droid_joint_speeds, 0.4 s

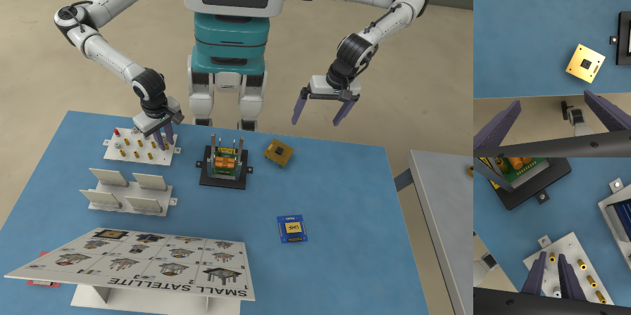R joints 76 43 -82 95 -100 89 6, 487 -216 890, 0 0 -100, 71 -71 0, 24. L joints 109 54 -108 105 100 -85 49, 449 269 989, 0 0 -100, 0 -100 0, 128. Torso joints 388. Base. Camera 959 -50 1603, -51 8 -86, 2 100 8

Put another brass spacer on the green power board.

[0.00, 0.00, 0.00, 0.00, 0.00, 0.00, 0.00, 1.00, 0.00, 0.00, 0.00, 0.00, 0.00, 0.00, 0.00, 0.00, 0.000, 0.000, 0.000, 0.000]
